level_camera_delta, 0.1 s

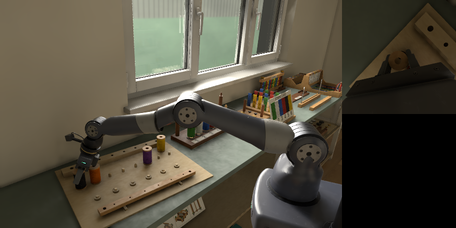R -350 593 800, -42 91 -4, -11 0 99, 41. Base. Camera 649, 0 38 92, 100 -1 0

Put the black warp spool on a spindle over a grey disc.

R500489500500500500490
